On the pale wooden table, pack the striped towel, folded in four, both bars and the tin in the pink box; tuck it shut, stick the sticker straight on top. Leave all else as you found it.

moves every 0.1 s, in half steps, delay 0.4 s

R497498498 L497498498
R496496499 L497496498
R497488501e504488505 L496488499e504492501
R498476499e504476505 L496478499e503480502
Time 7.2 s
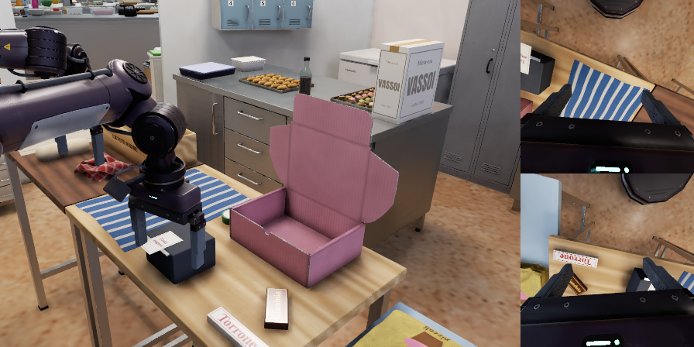C524 R465607403500600500413500549110e431532334 L402597480500600500413500550110e330532446

R497466498e502466504 L496468499e504470501
R497458498e501460506 L497460498e507466497
R496448499e498456506 L497450498e510462492
R496448499e498456506 L497448498e508462491
R498454499e501458506 L496454499e508462496
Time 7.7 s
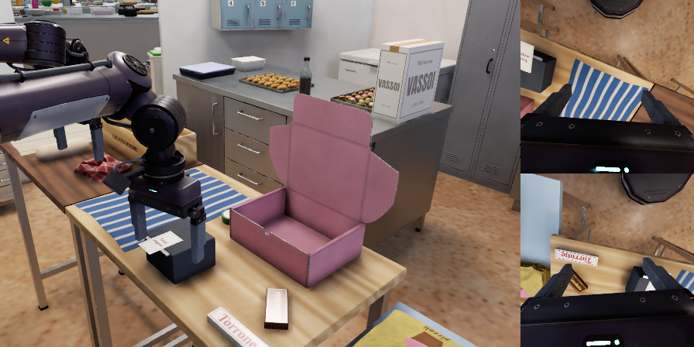C524 R466603403500600500413500550110e431530335 L402594480500600500413500550110e330530446

R498458499e503458507 L496458499e507462500
R498458499e504458505 L497460501e506462502
R497454501e501456506 L497456501e506460499
R496454499e501456506 L497454498e507460497
R497454498e502458504 L495456497e506462499
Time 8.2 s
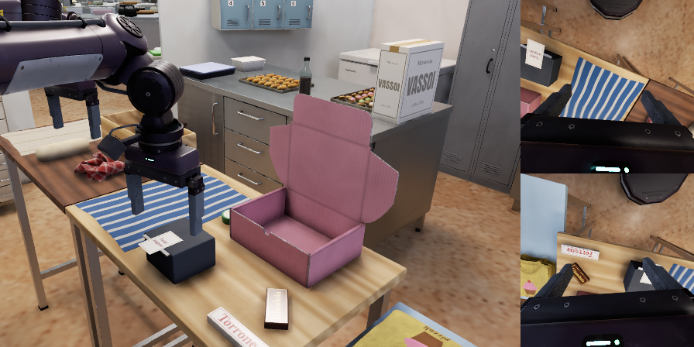C524 R465592403500600500413500549110e430518335 L402582479500600500413500550110e330518445

R497460498e504460505 L497460498e504464501
R496460499e504460505 L496462499e504464501
R497458501e504460505 L496460499e506464499
R498458499e504460505 L496460499e507464500
R497458498e501458506 L497458498e506464499
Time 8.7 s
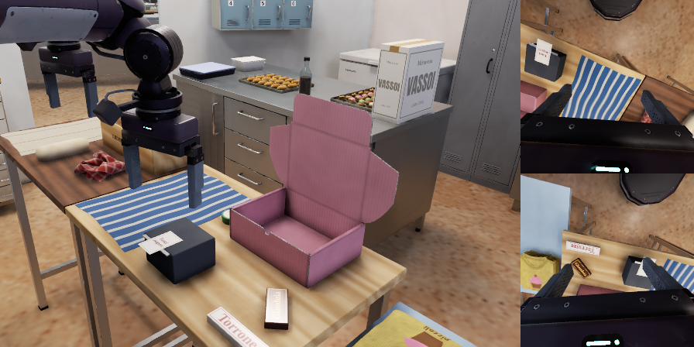C524 R465578403500600500413500549110e430506335 L402569480500600500413500550110e330506445

R497458498e501458506 L497458498e506464499
R496458499e504460505 L496460499e506464499
R496458499e504460505 L496460499e507464500
R496460499e504460505 L496460499e506464502
R497466498e505462503 L497466498e503464507
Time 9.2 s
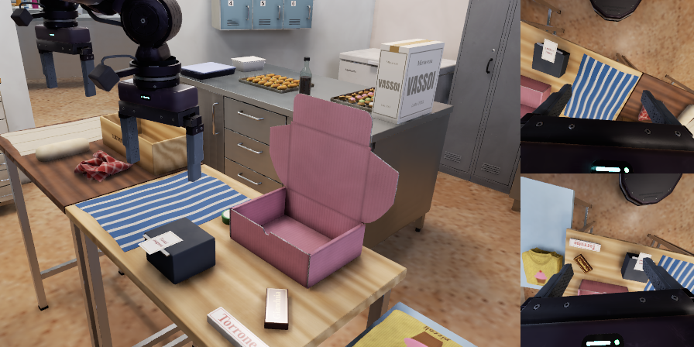C524 R466567403500600500413500549110e430495335 L402558480500600500413500550110e330495445

R497476498e508470503 L495476497e502472508
R496486499e507484504 L494486498e504486505
R496494499 L496496499e506500499
hold
hold
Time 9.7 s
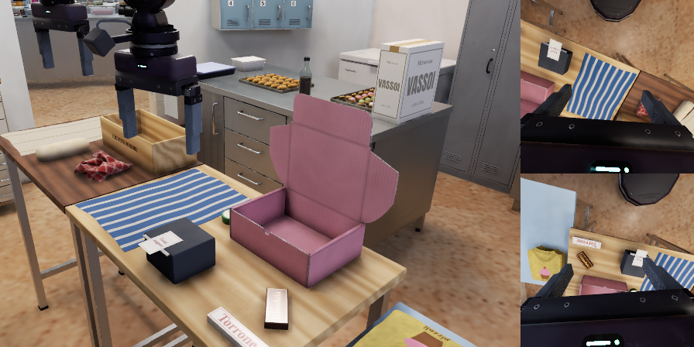C524 R465557403500600500413500550110e431484335 L402547480500600500413500550110e330484446

hold
hold
B502501500
B508502499
B517504497
B526506495
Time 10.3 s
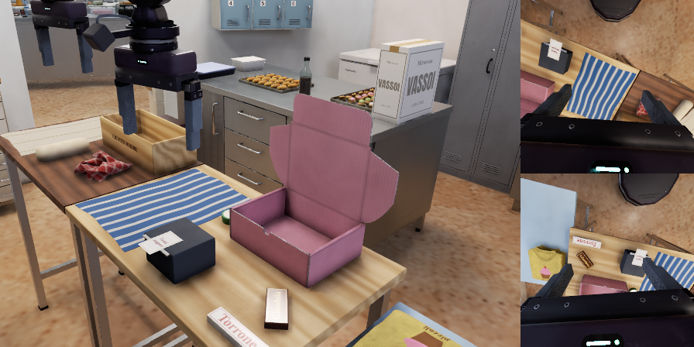C524 R465556403500600500413500549110e431482334 L402547480500600500413500550110e329482446

B533508494
B539510494
B543511494
B545511493
B545511492
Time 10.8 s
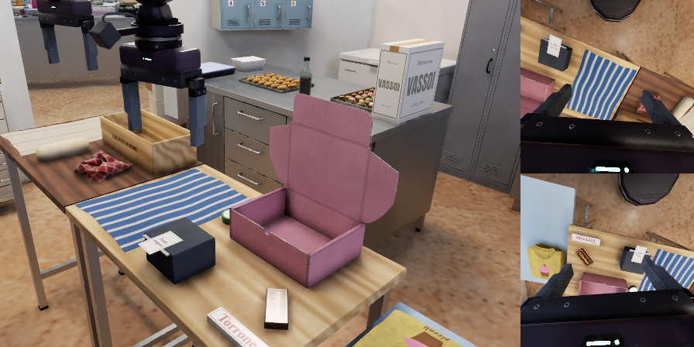C524 R467556407500600500414500550110e433482341 L404546485500600500414500550110e332482453

B544510492
B541510493
B537509494
B531507495
B522505497
